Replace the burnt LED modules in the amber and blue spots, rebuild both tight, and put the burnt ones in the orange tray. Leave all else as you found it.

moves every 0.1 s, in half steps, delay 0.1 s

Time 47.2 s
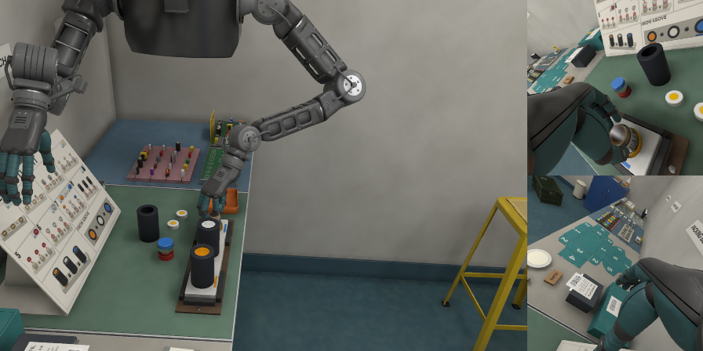C529 R399616448500600500497500400096t515488623i521606624m504606625r487607622e367608548 L475682527500600500560500580035t515478624i524427625m506429625r490460566e565612593

Lt500496500i500504500m500505500
Lt500496500i500504500m500501500
Lt500501500i500504501
Li500504500m500500499
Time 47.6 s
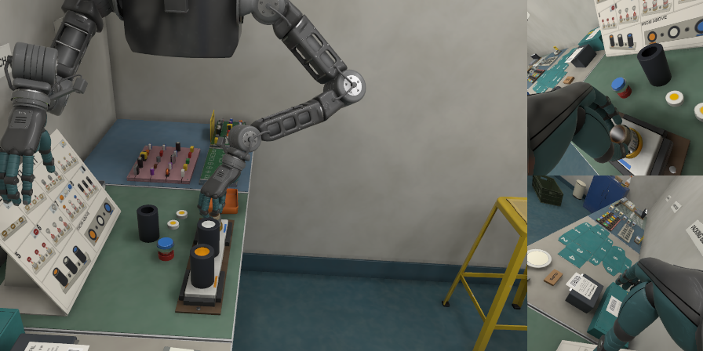C529 R399616448500600500497500400096t515488623i521606624m504606625r487607622e367608548 L475682527500600500560501580029t515475625i524432625m506432626r490460566e565612593

Lt500495499i500500499m500504499r500500499
Lt501491498i500500499m500505499r500500497
Lt501492499i500499500m500504499
Lt500495499i499502500r500500497
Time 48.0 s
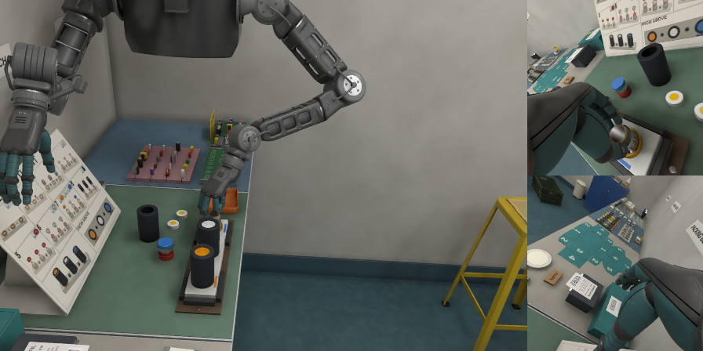C529 R399616448500600500497500400096t515488623i521606624m504606625r487607622e367608548 L475682527500600500560501580027t515474624i524432625m506432626r490460564e565612593

Lr500500497
L500502500
Lm500505499r500499498
Lt501495499r500499498
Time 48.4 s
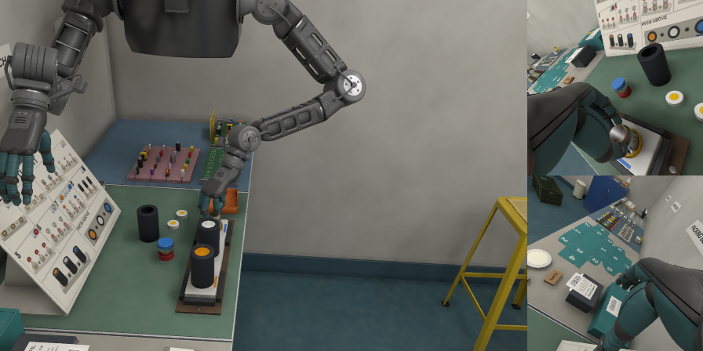C529 R399616448500600500497500400096t515488623i521606624m504606625r487607622e367608548 L475682527500600500560501580028t515474624i523432625m506432626r490460561e565612593

Lt501494499
Lr500499498
Lt500493498i500503499
hold
Lr500500499
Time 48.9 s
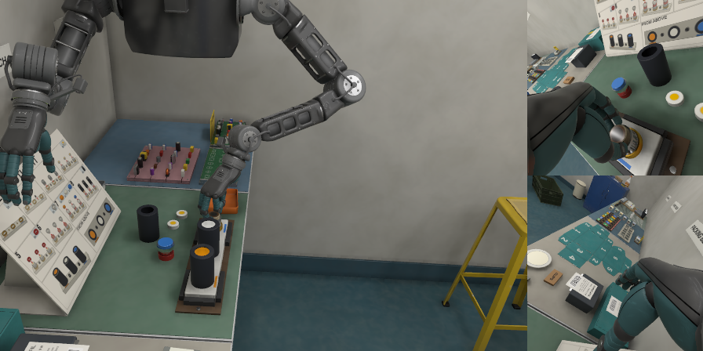C529 R399616448500600500497500400096t515488623i521606624m504606625r487607622e367608548 L475682527500600500560501580027t515474624i524432625m506432626r490458558e565612593

hold
hold
L500498500
L500496500
L500492500
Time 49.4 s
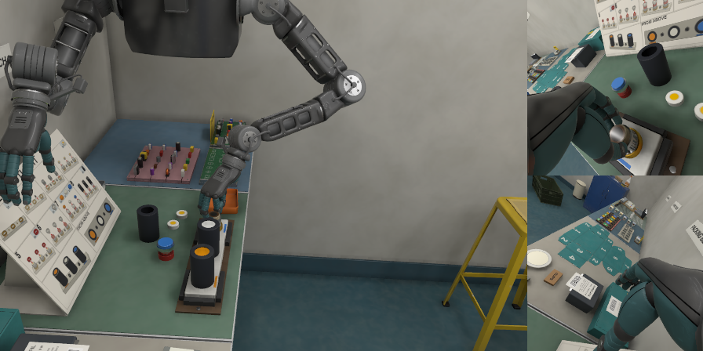C529 R399616448500600500497500400096t515488623i521606624m504606625r487607622e367608548 L475682527500600500560500580027t515474624i524432625m506432626r490458557e565612593

L500488500
L500488500
L500492500
hold
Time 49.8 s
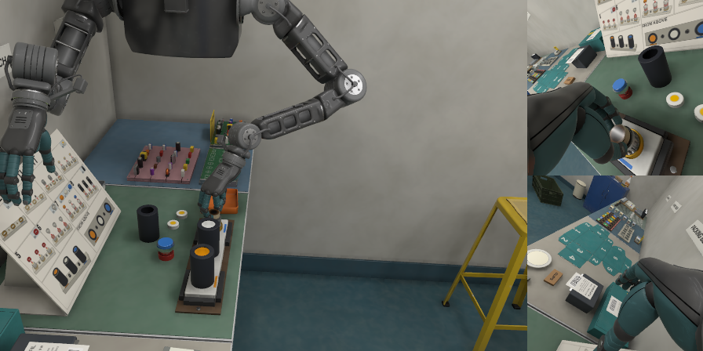C529 R400616448500600500497500400096t515488623i521606624m504606625r487607622e367608548 L475680527500600500560500580027t515474624i524432625m506432626r490458557e566611592

hold
hold
L500496500
L502490504500496500500
L503490520500486498500
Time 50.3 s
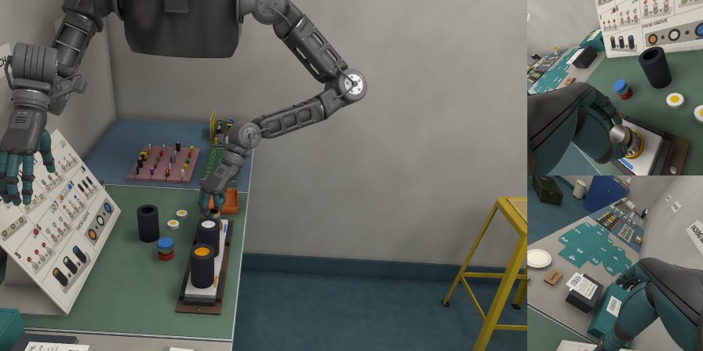C529 R399616448500600500497500400096t515488623i521606624m504606625r487607622e367608548 L475679527500600500560500580027t515474624i524432625m506432626r490458557e566611593

L504494542502474498500e501506534
L505498568502460500500
L509500584500446500500t501494499m500505498
L510500598500438500500
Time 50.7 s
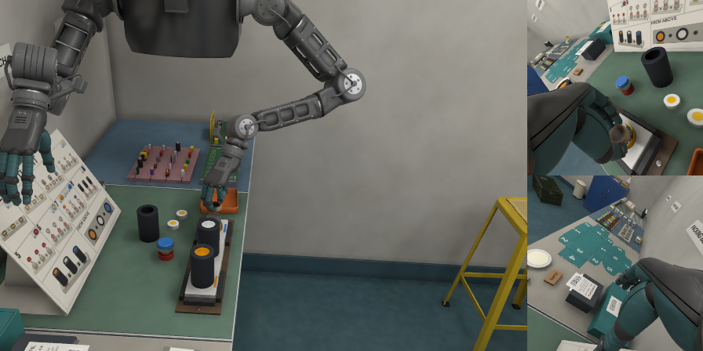C529 R400616448500600500497500400096t515488623i521606624m504606625r487607622e367608548 L476678537500600501540499592027t515474624i524432625m506432626r490458557e565613605

L510500600500436500500
L512508599500436498500
L510518596500438498500e456514592
L507538582500446498500e457510574
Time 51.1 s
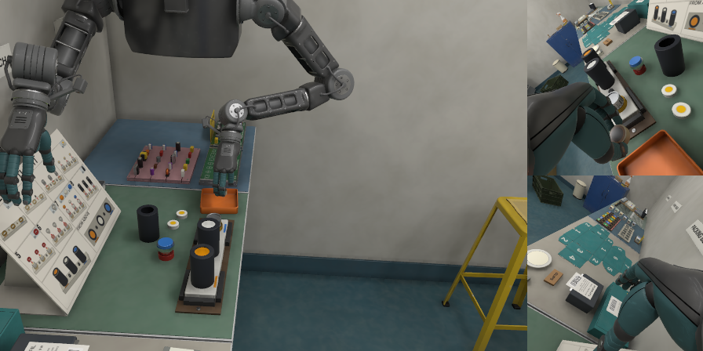C529 R400616448500600500497500400096t515488623i521606624m504606625r487607622e367608548 L479679558500600500495500600027t516475624i524433625m506433625r490458557e558616626

L506558562500460498500e460510554
L503566536500476500500e469512531
L501564518500490500500
L502548504
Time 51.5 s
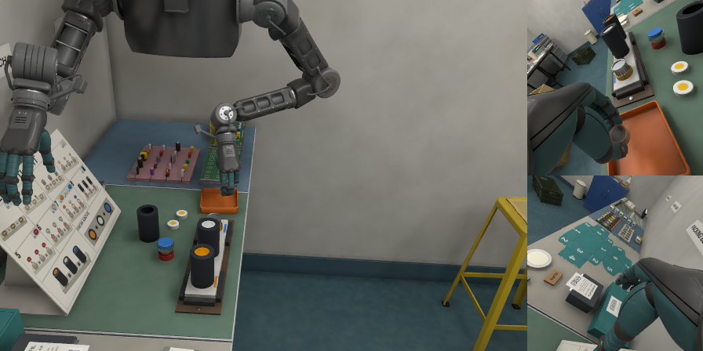C529 R399616449500600500497500400096t515488623i521606624m504606625r487607622e367608548 L480691569500600500470500595027t516475624i524433625m506433625r490458557e551618633

L500532500
L500516498
L500508500
L500504500
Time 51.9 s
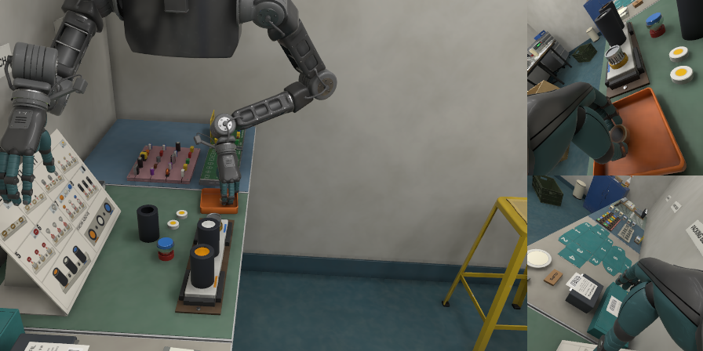C529 R399616448500600500497500400096t515488623i521606624m504606625r487607622e367608548 L480697570500600500470500595027t516475624i524433625m506433625r490458557e550619633

hold
hold
L500500500500498500500t500495499i500502499m500503499
Lt500498500i500501500m500501500
Lt500501500i500499500m500499500
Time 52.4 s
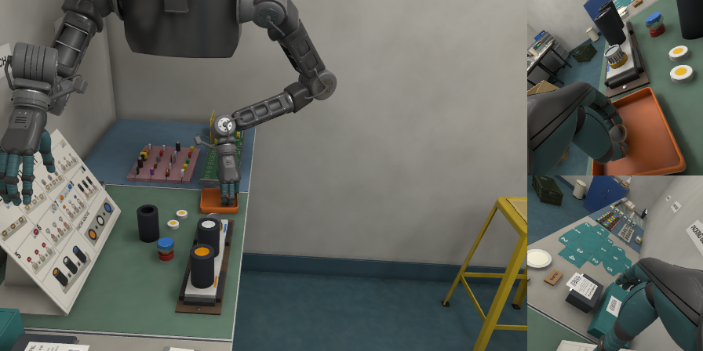C529 R400616448500600500497500400096t515488623i521606624m504606625r487607622e367608548 L480697570500600500469500595027t516475624i524433625m506433625r490458557e550620633

L500500500t500503500i500497500m500497500
L500494500t500505500i500494500m500495500
L500486500500502500500t500501500i500498500m500497500r500501502
L498466498500504500500t500505500i500494500m500493500r500501505
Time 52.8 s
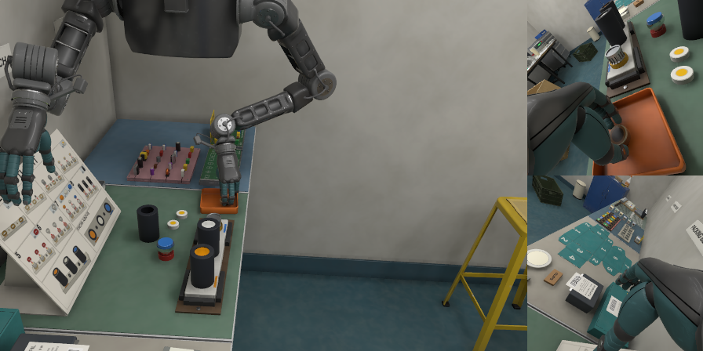C529 R399616448500600500497500400096t515488623i521606624m504606625r487607622e367608548 L480696570500600500470500595036t515479624i524428625m507428625r490458558e550619633

L496452498500510500500r500501506
L484452491500532500500t500504500r500501505
L475462483500556500500i500498501r500501503e546484452
L463476473500578500500r500500502e553482426
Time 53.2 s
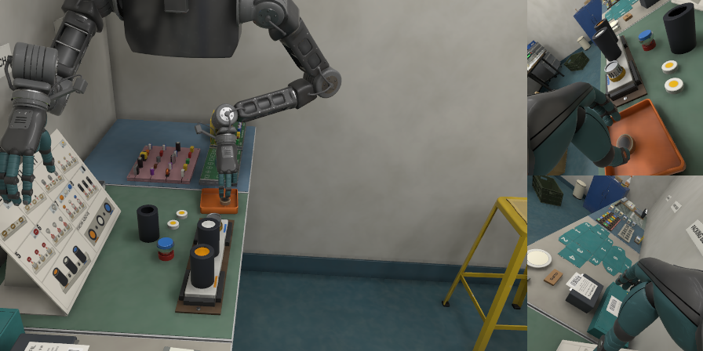C529 R399616449500600500497500400096t515488623i521606624m504606625r487607622e367608548 L477686568500600500491500600045t515483624i524423625m507423625r490460564e556616629

L455490470500594500500e552480408
L449498470500604502500r500500501e544480396
L449502470500604502500e534482387
L453500468500600502500
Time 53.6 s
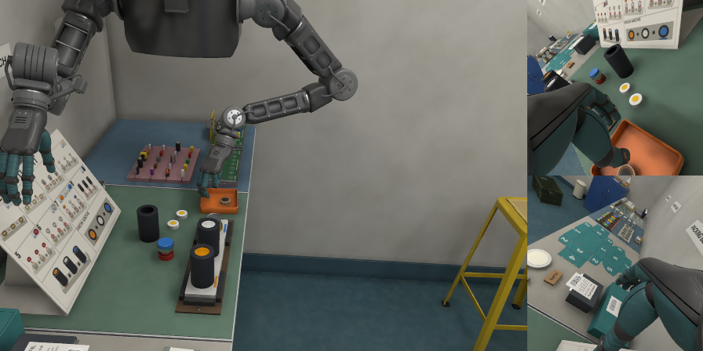C529 R400616449500600500497500400096t515488623i521606624m504606625r487607622e367608548 L467685562501600500559500581045t515483624i524423626m507423625r490460566e565613608

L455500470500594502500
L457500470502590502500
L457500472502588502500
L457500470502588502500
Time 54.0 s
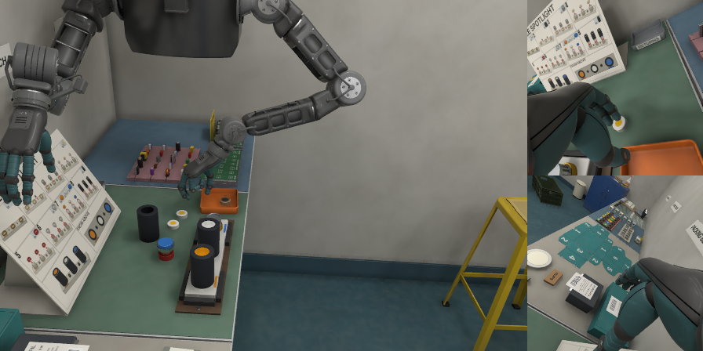C529 R400616448500600500497500400096t515488623i521606624m504606625r487607622e367608548 L457685556500600499596500527045t515483624i524423626m507423625r490460566e564609583

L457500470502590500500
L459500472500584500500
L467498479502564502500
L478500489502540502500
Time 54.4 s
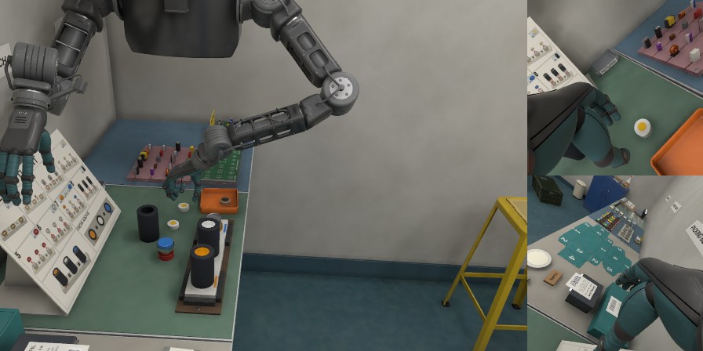C529 R399616448500600499497499400096t515488623i521606624m504606625r487607622e367608548 L449685550500600500596500471045t515483624i524423626m507423625r490460566e553605559

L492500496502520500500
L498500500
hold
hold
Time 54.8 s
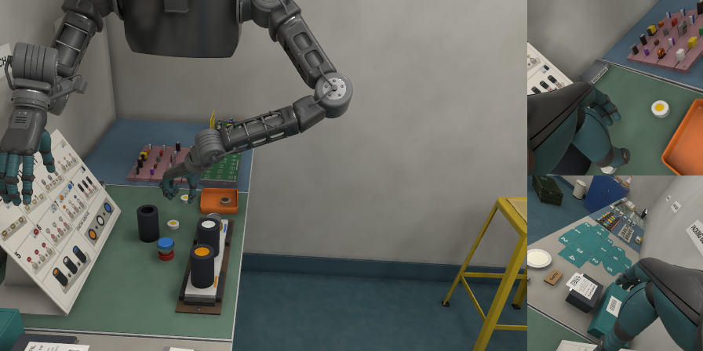C529 R400616448500600500497500400096t515488623i521606624m504606625r487607622e367608548 L448685550500600500593500463045t515483624i524423626m507423625r490460566e551605557

L500500502498492500500
L500500506498482500500
L501502516500458500500
L501502526500434500500
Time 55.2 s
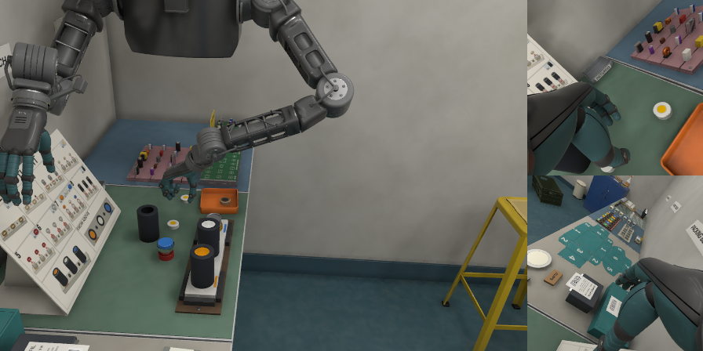C529 R399616448500600500497500400096t515488623i521606624m504606625r487607622e367608548 L448685551500600500597500477045t515483624i524423626m507423625r490460566e553606560

L499500534500422500500
L499498534500418500500
L499500532500414500500
L499500532500408500500
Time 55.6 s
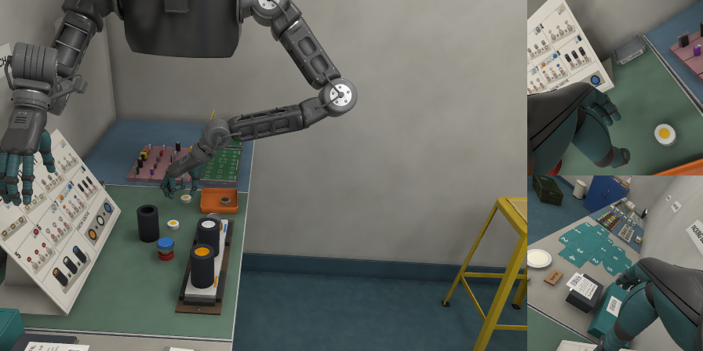C529 R399616448500600500497500400096t515488623i521606624m504606625r487607622e367608548 L448685558500600501594500535045t515483624i524423626m507423625r490460566e558616582

L499500534498406500500
L501500534498404498500
L501500532498414498500
L501498524498436500500
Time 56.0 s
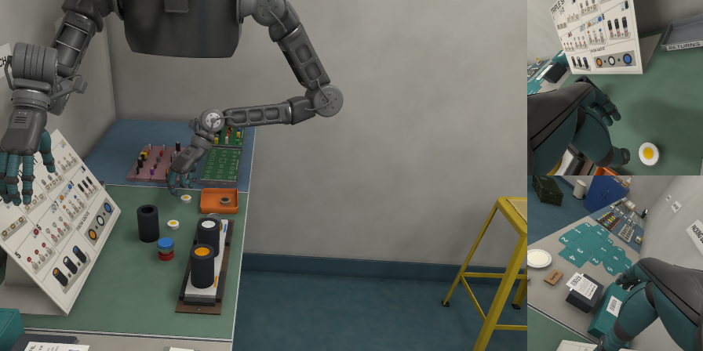C529 R400616449500600500497500400096t515488623i521606624m504606625r487607622e367608548 L448685564500600501558500581045t515483624i524423626m507423625r490460566e552624604

L501500514498460500500
L502500504500482498500
hold
hold
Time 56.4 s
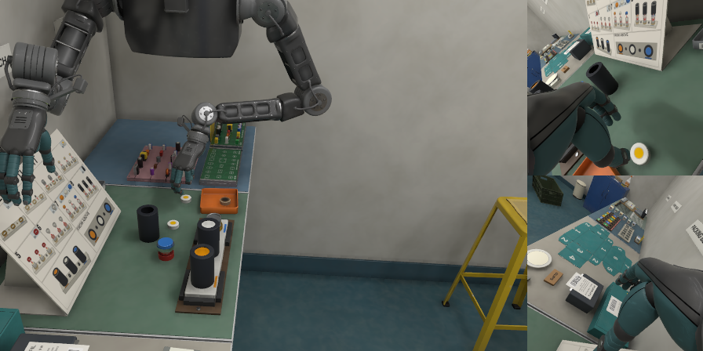C529 R399616448500600500497500400096t515488623i521606624m504606625r487607622e367608548 L448685567500600500537500593045t515483624i524423626m507423625r490460566e545627617

hold
L500504506
L500510512
L501524522e504498504
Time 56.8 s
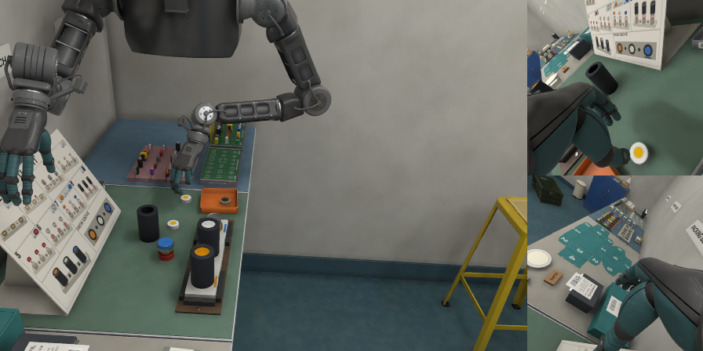C529 R399616448500600500497500400096t515488623i521606624m504606625r487607622e367608548 L448686568500600500537500593045t515483624i524423626m507423625r490460566e545627617

L503536528
L503544520
L500544510
L500536502
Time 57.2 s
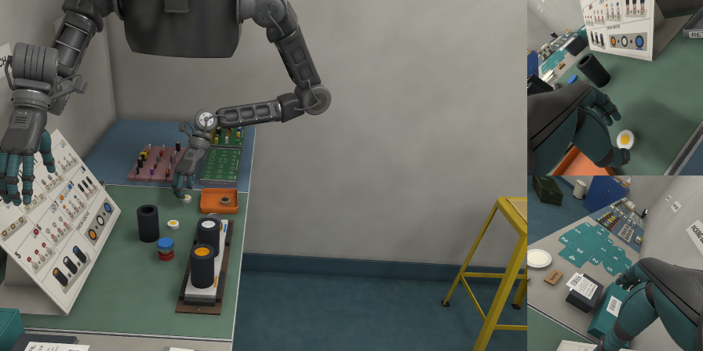C529 R399616449500600500497500400096t515488623i521606624m504606625r487607622e367608548 L449694572500600500537500593045t515483624i524423626m507423625r490460566e545627619

L500524500t500495500i500506500m500505500
L500514500
Li500507500m500505500
L500502500t500496500i500507500m500505500
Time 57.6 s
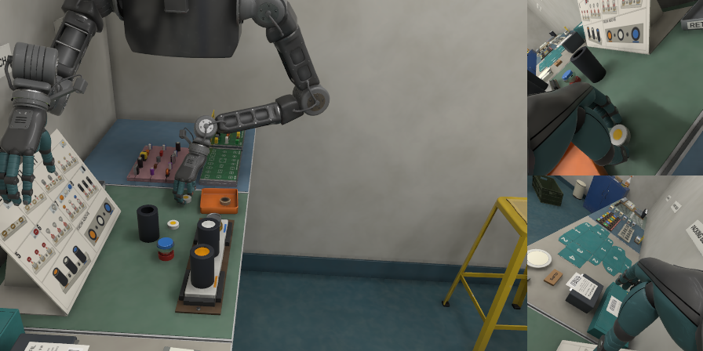C529 R399616448500600500497500400096t515488623i521606624m504606625r487607622e367608548 L449698572500600500537500593036t515479624i524429626m506428625r490460566e544628619

Li500507500m500505500
Lt499496500i500507500m500505500
L500500500t500501500i500502499m500505500
Lt500501500m500505500
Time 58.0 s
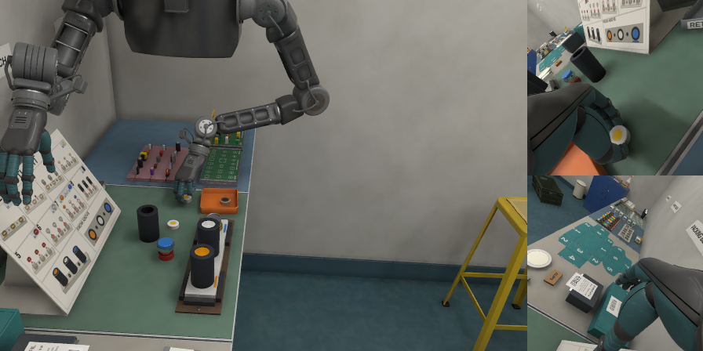C529 R399616448500600500497500400096t515488623i521606624m504606625r487607622e367608548 L449698572500600500537500593028t515478625i524435626m506434626r490460566e544628619

Lt500498500i499503500m500501500
Lt500492499i499505499m500501499r500500499
Lt501487498i499507499m500502499r500500497
Lm500503498
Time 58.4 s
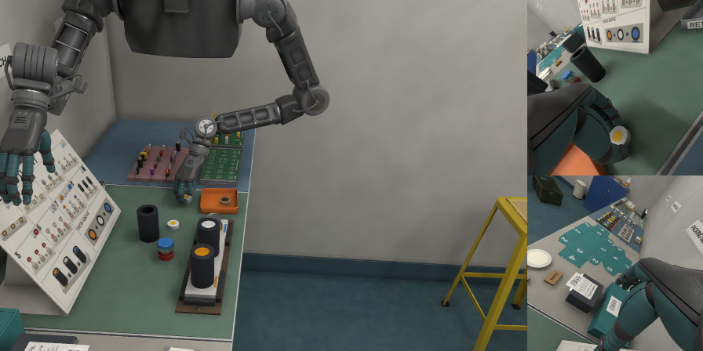C529 R399616448500600500497500400096t515488623i521606624m504606625r487607622e367608548 L449698572500600500537500593027t515478625i524436626m507435625r490460565e544628619

Li499507498m500504498r500500497
Lr500500497
Lr500500497
Lr500500497
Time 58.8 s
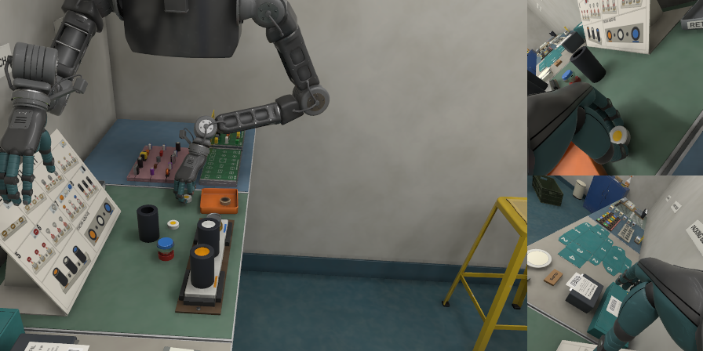C529 R399616448500600500497500400096t515488623i521606624m504606625r487607622e367608548 L449698572500600500537500593026t515477625i524436626m507435625r490460561e544628619

hold
Lm499504499r500499497
hold
L500498500
L500492500m500503499r500499499
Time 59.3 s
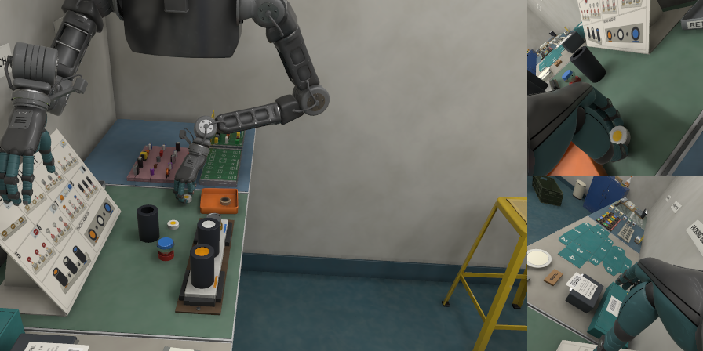C529 R399616448500600500497500400096t515488623i521606624m504606625r487607622e367608548 L449698572500600500537500593026t515477625i524436626m506435625r490459557e544628619

L500482500
L502464496
L504444490r499499499
L515430475500504500500e527488479
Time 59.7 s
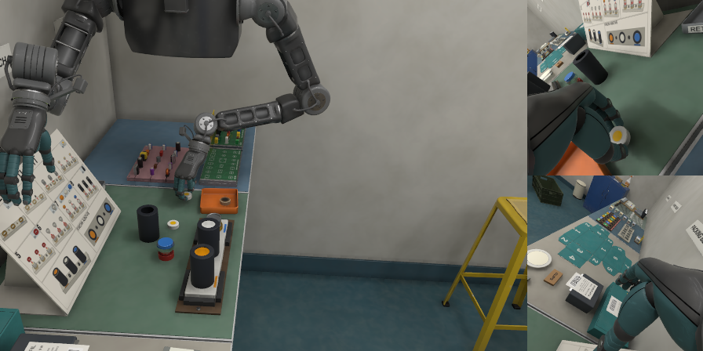C529 R399616448500600500497500400096t515488623i521606624m504606625r487607622e367608548 L449693572500600500537500593026t515477625i524436626m506435625r490458556e546627619

L528424453500508500500e538482461
L541434432500512500500e546476448
L545450420500514500500e548472440
L549472414500514500500
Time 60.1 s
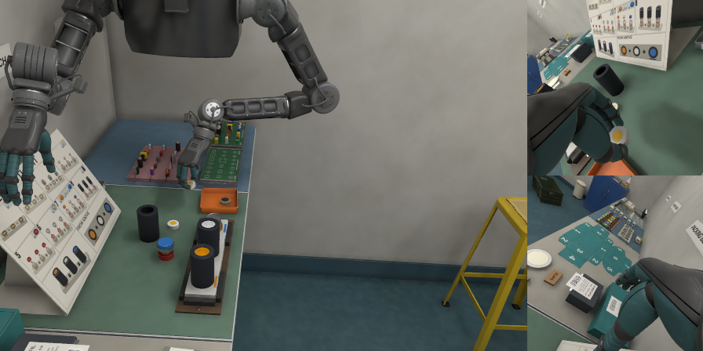C529 R399616448500600500497500400096t515488623i521606624m504606625r487607622e367608548 L455678561500600500543500590026t515477625i524436626m506435625r489457555e555622609

L552490410500514500500
L552498410500514500500
L549500412500514500500
L547500416500514500500
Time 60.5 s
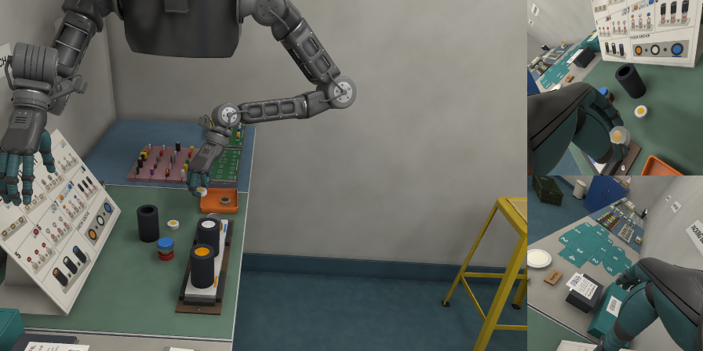C529 R400616448500600500497500400096t515488623i521606624m504606625r487607622e367608548 L466676542500600500552500585026t515477625i524436626m506435625r489457555e563614597

L543500424498514500500
L534500443498510500500
L521500465500506500500
L509502484
